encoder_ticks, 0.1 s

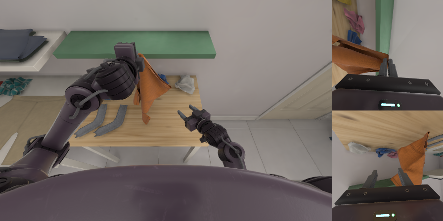R joints -31 5 -1 127 -28 -25 6, 454 -99 190, 81 45 -38, -49 87 0, 60. L joints 31 34 -31 139 -25 -87 -20, 522 110 454, 95 -1 -31, 31 -1 95, 4. Torso joints 823. Base. Head 0 58. Camera 122 0 720, 53 0 -85, 0 -100 0
1699,2105,2035,3489,1729,1758,2119,60,2402,2431,1691,3624,1761,1064,1816,4,823,0,0,2048,2047,2708

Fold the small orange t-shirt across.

1698,2105,2036,3489,1729,1760,2120,60,2405,2435,1689,3624,1761,1065,1820,6,823,0,0,2048,2047,2708
